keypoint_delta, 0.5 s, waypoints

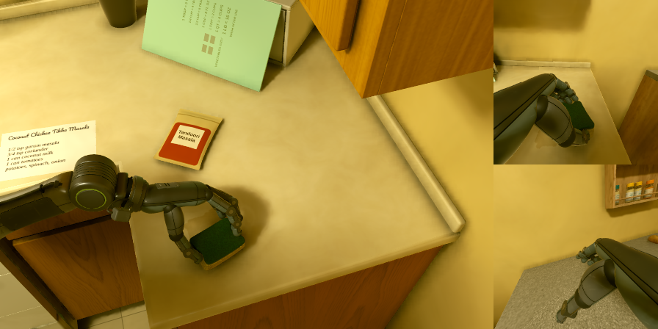R 267 671 -365, 33 67 66, 94 -20 -27, 114, tips 18 -13 147, 25 124 148, 5 125 149, -15 125 145, -33 123 122. L -61 805 421, 47 78 -42, -80 19 -56, 71, tips 18 -12 148, 25 -99 149, 5 -103 149, -15 -109 145, -33 -98 130. Camera 855, 0 80 60, 100 0 0

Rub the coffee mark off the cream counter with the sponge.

R500500501501500499501500499 L590471539547497527497502538t500497500i500500500m500503500r500501500l500500500
